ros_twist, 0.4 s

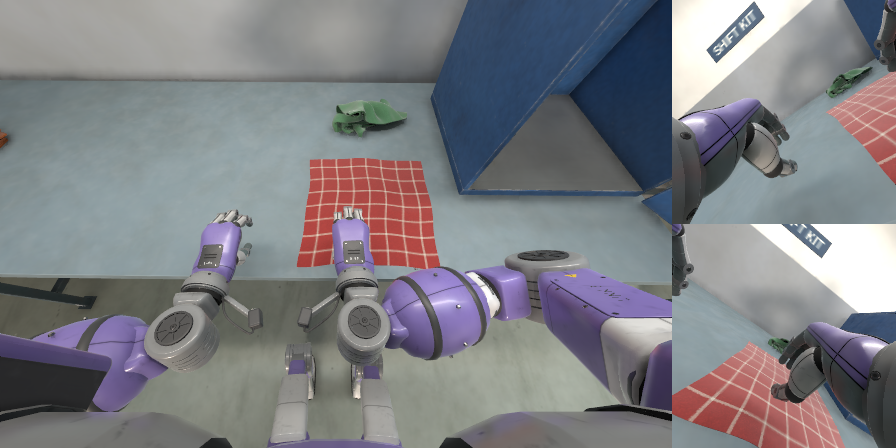R 350 -13 887, 57 2 -82, 82 3 57, 34, tips 15 23 124, 21 71 125, 4 71 125, -12 72 121. L 343 191 887, 57 2 -82, -82 -3 -57, 34, tips 15 -22 125, 21 -71 125, 4 -71 125, -12 -71 122. Base. Head 0 62. Camera 140 0 1321, 47 0 -88, 0 -100 0

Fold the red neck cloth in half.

right_twist: {linear: {x: 0.000, y: 0.000, z: 0.000}, angular: {x: 0.00, y: 0.00, z: 0.00}}
right_gripper: {position: 0.034}
right_thumb: {thumb_x: 0.000, thumb_y: 0.000, thumb_z: 0.000}
right_index: {index_x: 0.000, index_y: 0.000, index_z: 0.000}
right_middle: {middle_x: 0.000, middle_y: 0.000, middle_z: 0.000}
right_ring: {ring_x: 0.000, ring_y: 0.000, ring_z: 0.000}
left_twist: {linear: {x: 0.000, y: 0.000, z: 0.000}, angular: {x: 0.00, y: 0.00, z: 0.00}}
left_gripper: {position: 0.034}
left_thumb: {thumb_x: 0.000, thumb_y: 0.000, thumb_z: 0.000}
left_index: {index_x: 0.000, index_y: 0.000, index_z: 0.000}
left_middle: {middle_x: 0.000, middle_y: 0.000, middle_z: 0.000}
left_ring: {ring_x: 0.000, ring_y: 0.000, ring_z: 0.000}
cmd_vel: {linear: {x: 0.000, y: -0.077}, angular: {z: 0.003}}
head: {pan: 0.00, tilt: 0.00}
